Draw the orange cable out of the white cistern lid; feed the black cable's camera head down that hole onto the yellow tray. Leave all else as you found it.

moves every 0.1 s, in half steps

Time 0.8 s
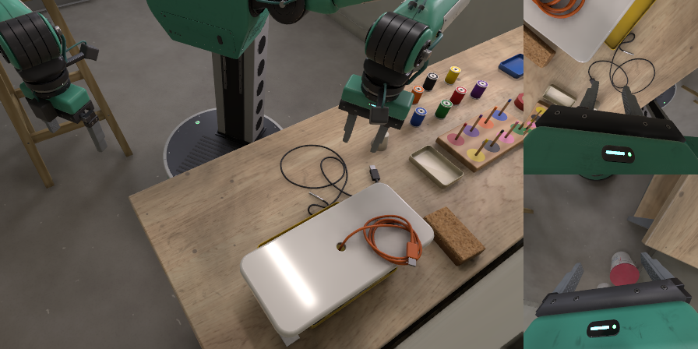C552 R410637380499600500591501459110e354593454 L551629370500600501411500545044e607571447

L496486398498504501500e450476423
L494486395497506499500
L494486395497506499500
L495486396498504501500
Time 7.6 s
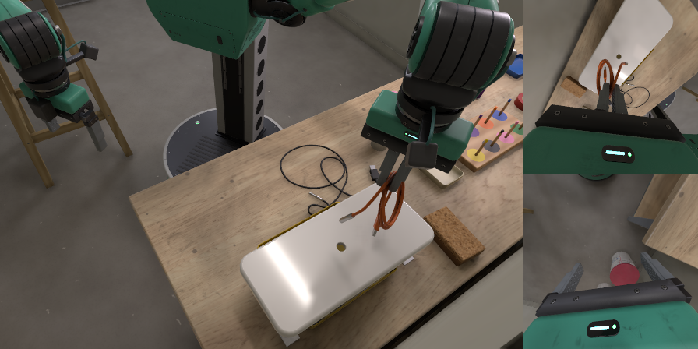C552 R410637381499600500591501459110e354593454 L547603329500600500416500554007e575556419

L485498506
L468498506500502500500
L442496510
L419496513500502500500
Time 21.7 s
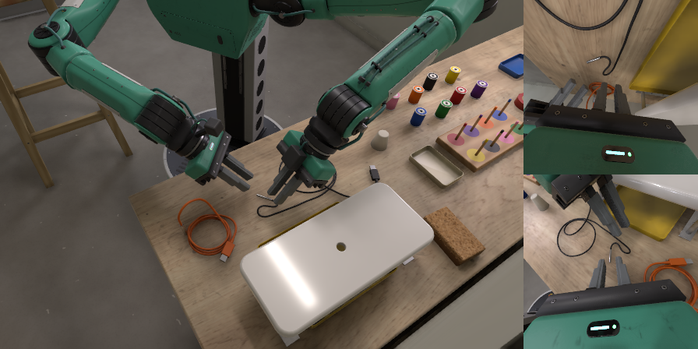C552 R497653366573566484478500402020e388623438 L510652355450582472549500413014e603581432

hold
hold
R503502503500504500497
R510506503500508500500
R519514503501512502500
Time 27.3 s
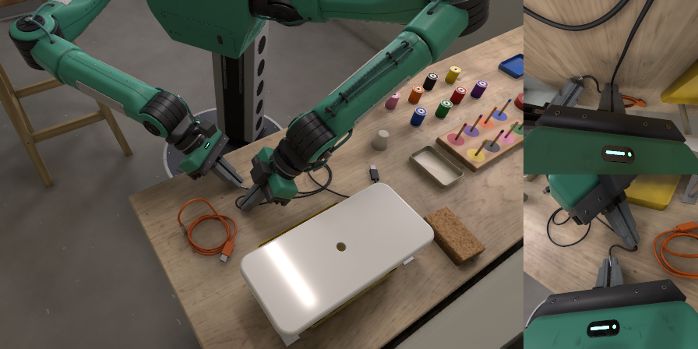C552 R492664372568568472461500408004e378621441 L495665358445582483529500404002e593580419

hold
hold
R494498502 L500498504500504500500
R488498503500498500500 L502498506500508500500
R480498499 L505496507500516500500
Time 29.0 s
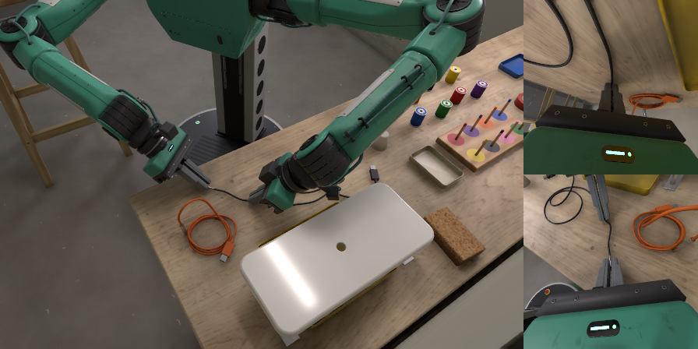C552 R474663371569568477468500405004e366625446 L499664363445582518468500405002e593589415

L501496504500502500500
R499498503
L499498503
hold
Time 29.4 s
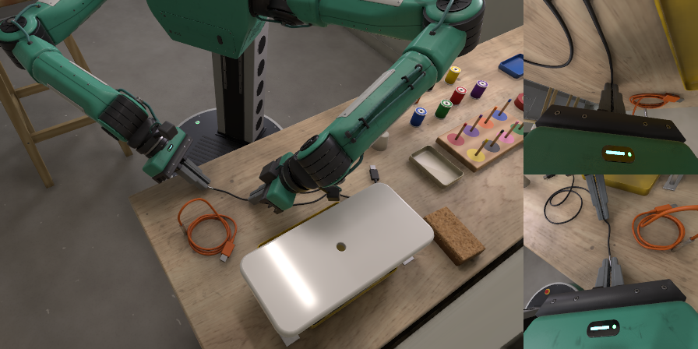C552 R474663371569568477468500405004e366625446 L499664363446582519468500405002e592589415

R495498504
R493498505
R493498505
R493498505
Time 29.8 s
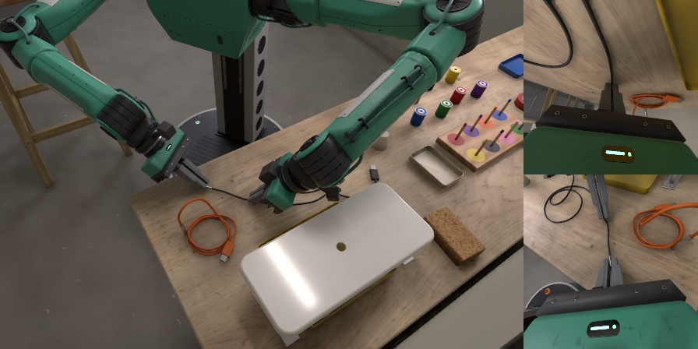C552 R473663371569568477468500405004e365625446 L499664363445582519468500405002e592589415

hold
R497498503500500500518
hold
hold
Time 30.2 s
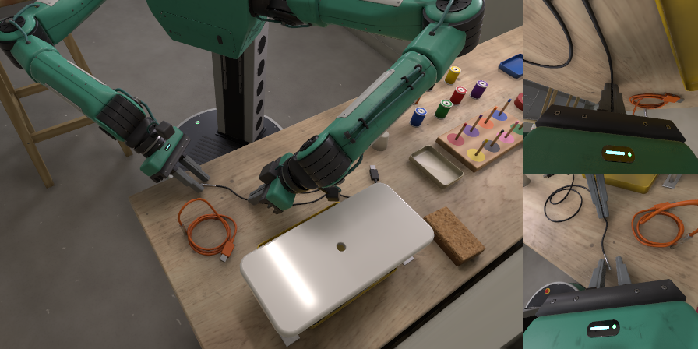C552 R472663371569568477468500405022e365625447 L499664363446582519468500405002e592589415

R499496503
hold
hold
hold
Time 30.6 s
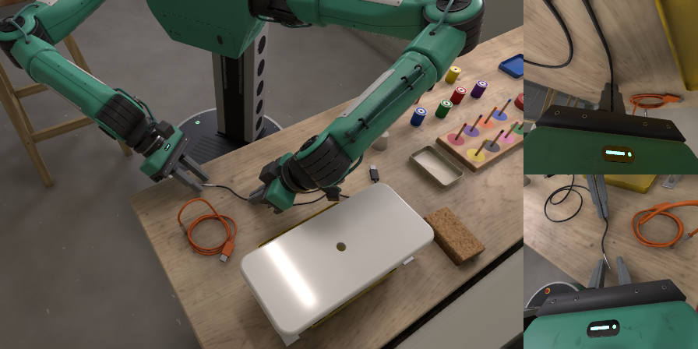C552 R472663371569568477468500405022e365625447 L499664363446582519468500405002e592589415

hold
hold
hold
R493494505 L499488503
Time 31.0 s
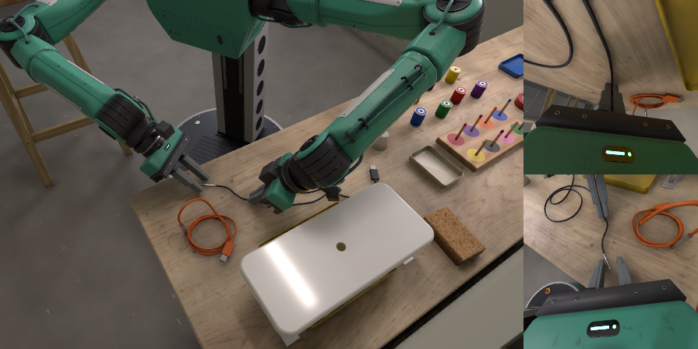C552 R472663371569568477468500405022e365625447 L499664363446582519468500405002e592589415

R484486509 L501476502499500498500
R467474513 L501456502499500496500
R454464519 L502438499495502493500
R442454521 L509422494491504482500
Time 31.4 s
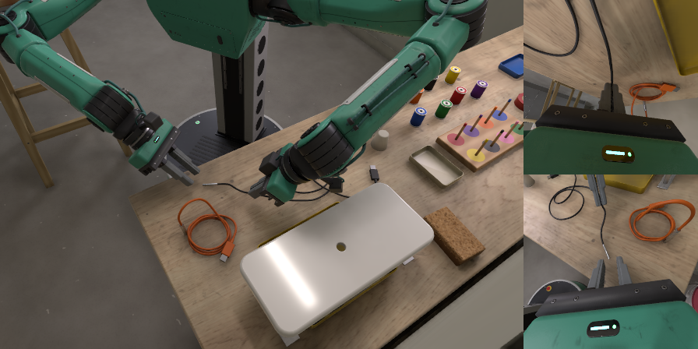C552 R466658374569568477468500405022e359623450 L499656363448583518467500405002e593586417

R434446524 L515410490487506473500e482450503
R431442526e450470531 L519406488485508469500
R432442525 L520406486485508469500
R436444523 L520406486484508470500
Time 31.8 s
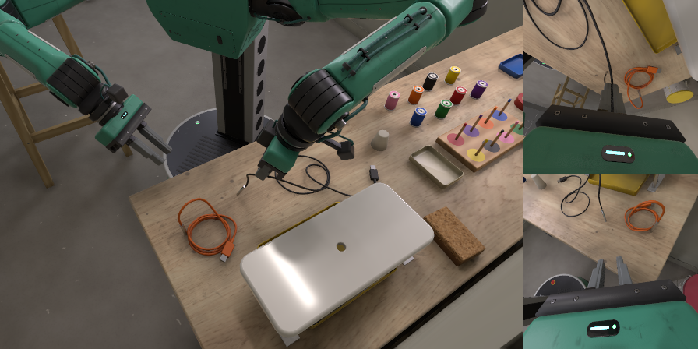C552 R451646379569568476467500405022e347616457 L503636360467594511462497407002e589574418

R442450521 L521410483483508468500
R458462515 L524418480485508467500
R476476510 L529426475485508469500
R490490506 L537436468485508469500
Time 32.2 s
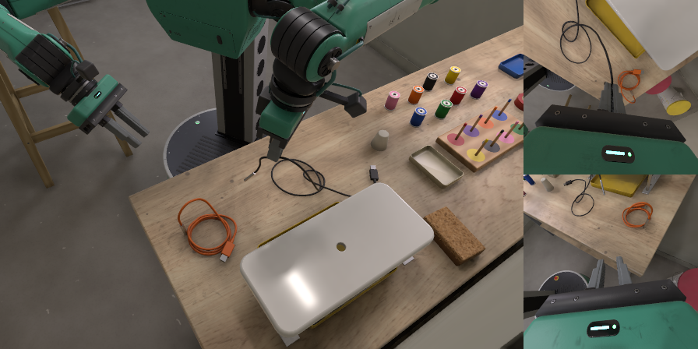C552 R442638382569568477468500405022e341613462 L509618355490600500456496410002e581561420

L542446464483508468500
R499498503 L546454458483508468500
L550462452483508468500
R499498503 L555476448484508470500
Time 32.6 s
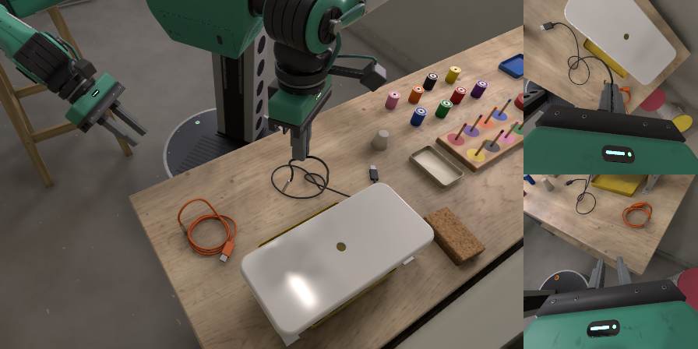C552 R441638382569568477468500405022e341613462 L519608345513598488450496414002e575553421

L558484445484508470500
L559494442484506472500
L559500442485506474500
L556504445488506475500
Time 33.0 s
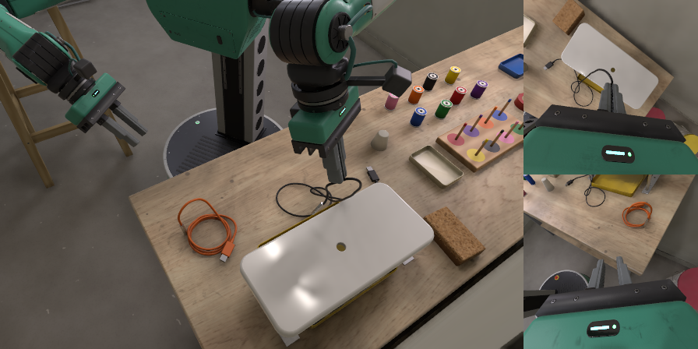C552 R441638382569568477468500405022e341613462 L532606332532592477445498417002e571551420

L550504452488506477500
L535502464491504484500
L522500480494504490500
L510500492496502495500
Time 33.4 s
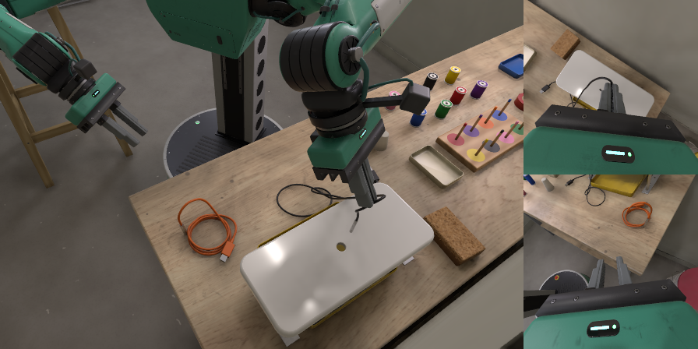C552 R441638382569568477468500405022e341613462 L540607323543585470442501419002e569552418

hold
hold
hold
hold
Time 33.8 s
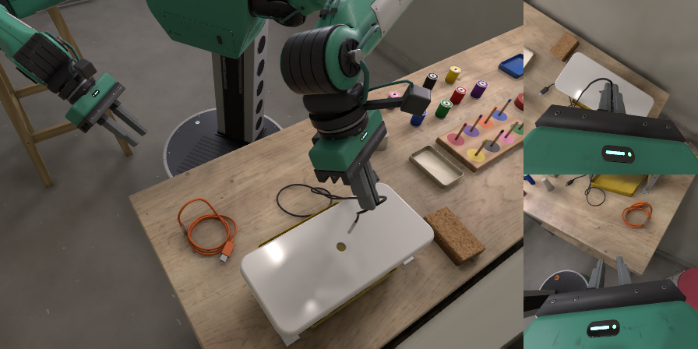C552 R441638382569568477468500405022e341613462 L541607323543585469442500419002e569552418

hold
hold
hold
L496500500
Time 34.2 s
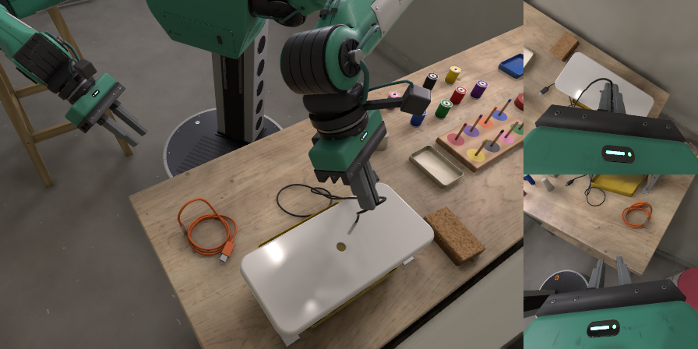C552 R441638382569568477468500405022e341613462 L541608323543585469442500419002e569552418

L493502492
L489502483
L487504479e479512474
L489504483e484516476
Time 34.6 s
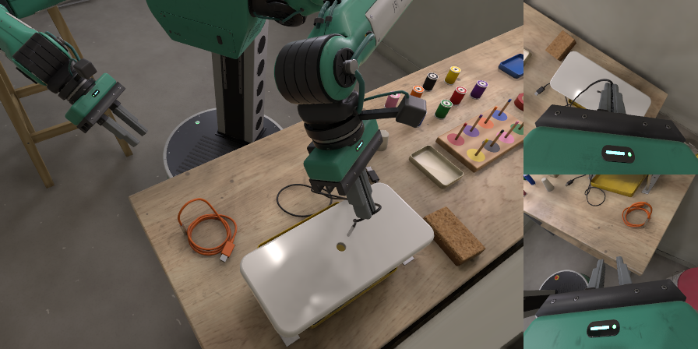C552 R441638382569568477468500405022e341613462 L538609319543585470442501419002e566553415

L493502488e491516482
hold
hold
hold
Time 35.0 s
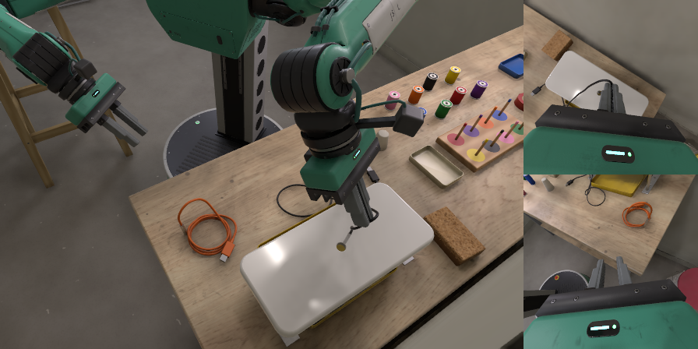C552 R441638382569568477468500405022e341613462 L538609317543585469442500419002e565555413

hold
hold
hold
hold
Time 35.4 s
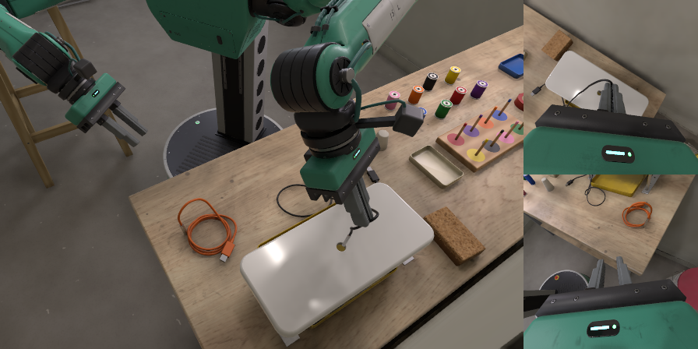C552 R441638382569568477468500405022e341613462 L538609317543585469442500419002e565555413

hold
hold
L499498507
L499500509
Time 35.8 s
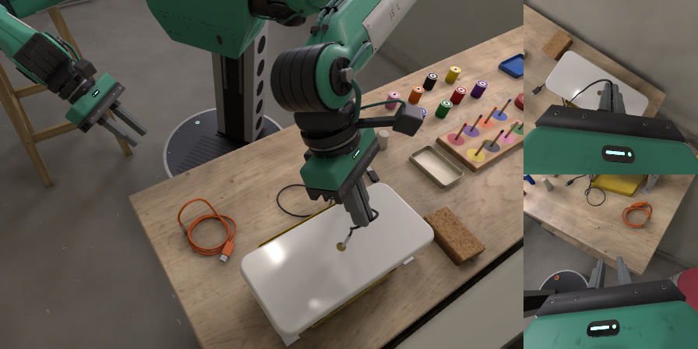C552 R441638382569568477468500405022e341613462 L538610318543585469442500419002e565555413

L499502509
L499504507
L499508507
L500510504
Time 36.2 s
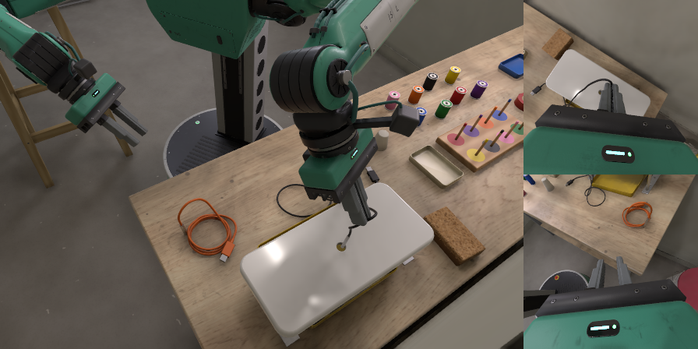C552 R441638382569568477468500405022e341613462 L538611319543585469442500419002e566555413

L500514504
L498516505
L497518503
L499516503
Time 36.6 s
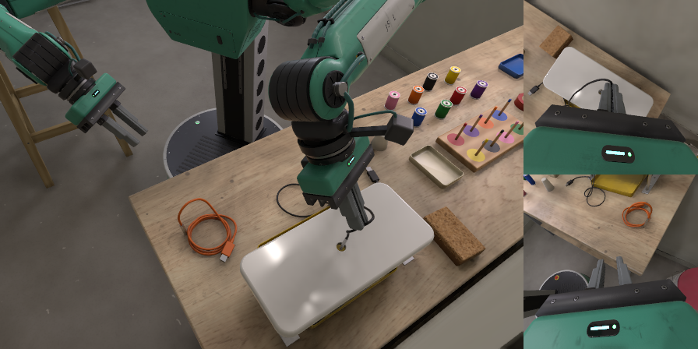C552 R441638382569568477468500405022e341613462 L537615319543585469442500419002e566556413

L499508503
L499500503
hold
hold
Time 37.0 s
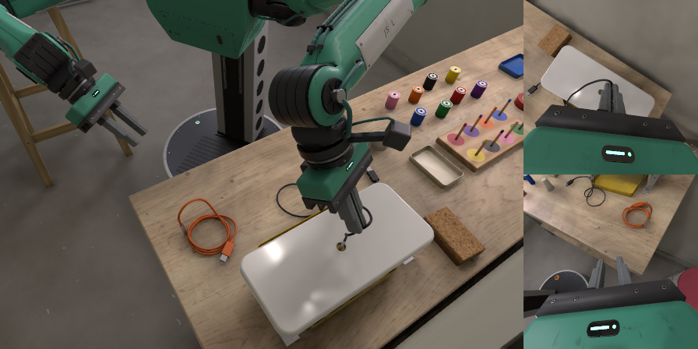C552 R441638382569568477468500405022e341613462 L537617319543585469442500419002e567556412

hold
L499502503
L498508501
L498520501
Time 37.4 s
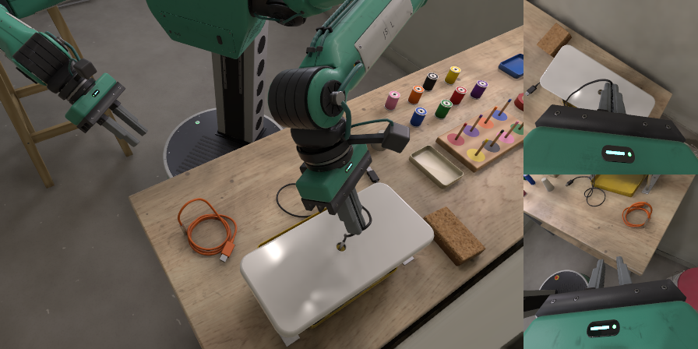C552 R441638382569568477468500405022e341613462 L537618319543585469442500419002e566557412

L499530503
L500538504
L501538508
L504536516
